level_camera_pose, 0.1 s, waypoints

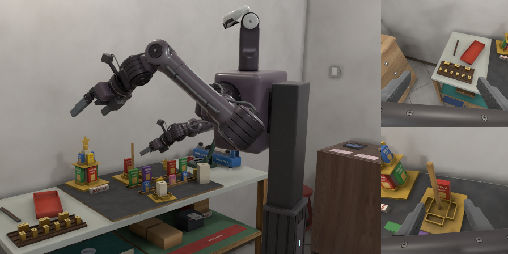R -206 494 1869, -73 54 41, 49 -1 87, 65. L -289 185 1142, -71 60 36, 52 11 85, 110. Base. Camera 653, 0 19 98, 100 -1 0
R449624717427554541549499587065 L428546536429560536552511585110 B500500500

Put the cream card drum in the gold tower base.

R474626717419556520524500597065 L428546535428560536552511585110
